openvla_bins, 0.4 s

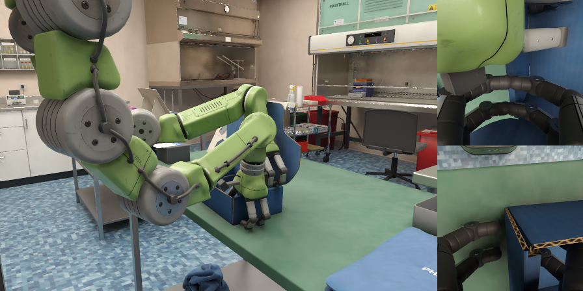R 69 198 877, -8 92 38, -48 -37 79, 21, tips 18 -18 131, 18 19 131, -18 18 130, -18 -19 130. L 140 119 895, 20 97 -11, -36 18 92, 0, tips 18 5 129, 18 -5 129, -18 -7 130, -18 3 129. Base. Camera 383, -1 -98 -21

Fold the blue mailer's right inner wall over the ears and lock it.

130 128 126 95 131 110 17 128 131 128 128 124 128 128 124 128 128 132 128 110 93 139 136 123 134 56 128 152 135 128 99 137 128 98 137 128 158 137 128 128 128
